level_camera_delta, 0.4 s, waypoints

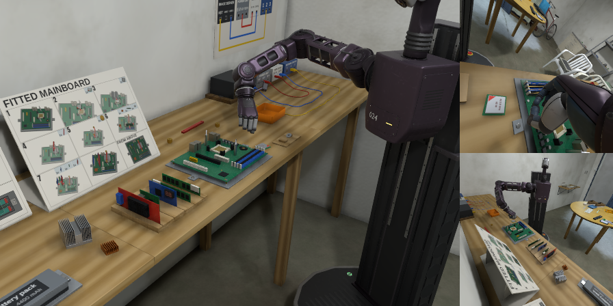R 98 590 1386, 0 100 0, 20 0 -98, 0, tips 15 30 91, 16 45 92, 5 36 62, -8 34 55, -18 33 50. Base. Camera 651, 2 43 90, 100 -5 0

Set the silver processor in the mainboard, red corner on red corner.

R512503505500483500527t497482501i497523500m500500500r500500500l500500500 B500500500
